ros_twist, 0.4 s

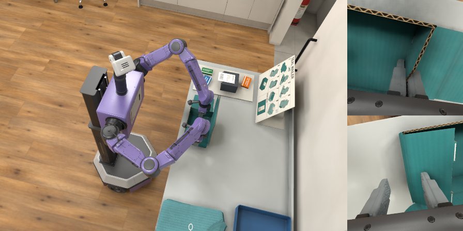R 525 -85 105, -1 12 -99, -3 99 12, 57. L 517 147 21, 0 0 -100, -4 100 0, 7. Base. Camera 480 -900 1630, -7 52 -85, 97 24 7

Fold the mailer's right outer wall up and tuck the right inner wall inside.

right_twist: {linear: {x: -0.001, y: 0.021, z: -0.124}, angular: {x: -0.13, y: -0.02, z: 0.00}}
right_gripper: {position: 0.057}
left_twist: {linear: {x: 0.000, y: 0.000, z: 0.000}, angular: {x: 0.00, y: 0.00, z: 0.00}}
left_gripper: {position: 0.000}
cmd_vel: {linear: {x: 0.000, y: 0.000}, angular: {z: 0.000}}
